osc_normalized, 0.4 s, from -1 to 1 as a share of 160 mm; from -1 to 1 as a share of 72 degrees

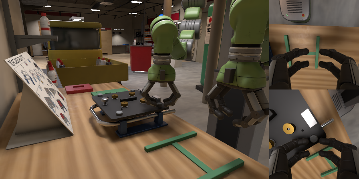R 477 74 80, 0 0 -100, -85 53 0, 24, tips 18 -20 131, 18 20 130, -18 19 131, -18 -20 130. L 433 311 112, 0 0 -100, -1 100 0, 24, tips 18 20 131, 18 -20 131, -18 -20 131, -18 20 130. Base. Camera 818 536 302, -44 -85 -28, -89 46 0

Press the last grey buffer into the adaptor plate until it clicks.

[-0.003, -0.003, -0.005, 0.000, 0.000, 0.000, 0.78, 0.000, 0.042, 0.000, 0.000, -0.030, 0.001, 0.000, -0.030, 0.004, 0.000, 0.029, 0.001, 0.000, 0.000, 0.000, 0.000, 0.000, 0.000, 0.62, 0.000, 0.000, 0.000, 0.000, 0.000, 0.000, 0.000, 0.000, 0.000, 0.000, 0.000, 0.000, 0.000, 0.000, 0.000]
